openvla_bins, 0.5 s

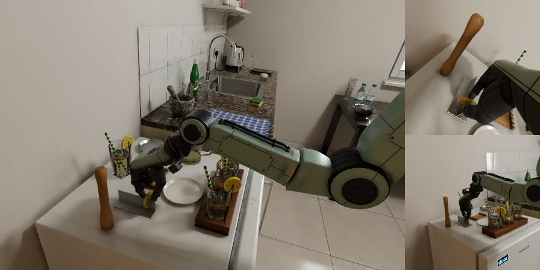R -153 166 668, -9 89 45, -94 -22 24, 5, tips 19 38 149, 21 73 151, 8 52 89, -13 49 80. Camera 527, 9 -89 -45

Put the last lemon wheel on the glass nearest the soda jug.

128 128 128 128 128 128 0 128 133 128 129 124 128 128 128 128 128 128 128
